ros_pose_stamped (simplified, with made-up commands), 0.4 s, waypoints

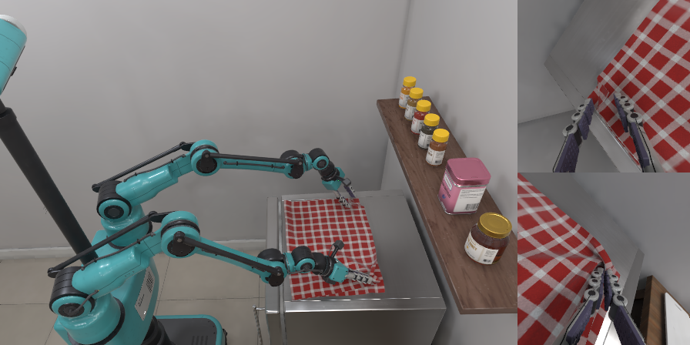R 883 -4 876, 82 8 -57, 36 -84 40, 2. L 883 367 883, 50 2 -87, -51 -80 -31, 40. Camera 648 -742 2005, -8 76 -65, 100 3 -9
right_pose: {position: {x: 0.8833, y: -0.0042, z: 0.8763}, orientation: {x: 0.845, y: 0.266, z: 0.454, w: 0.093}}
right_gripper: {position: 0.0018}
left_pose: {position: {x: 0.8835, y: 0.3666, z: 0.8831}, orientation: {x: -0.918, y: 0.302, z: -0.241, w: 0.088}}
left_gripper: {position: 0.0402}

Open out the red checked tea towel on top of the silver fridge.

right_pose: {position: {x: 0.8863, y: -0.0066, z: 0.8757}, orientation: {x: 0.864, y: 0.318, z: 0.390, w: -0.017}}
right_gripper: {position: 0.0012}
left_pose: {position: {x: 0.8867, y: 0.3706, z: 0.8881}, orientation: {x: -0.899, y: 0.354, z: -0.236, w: 0.101}}
left_gripper: {position: 0.0464}
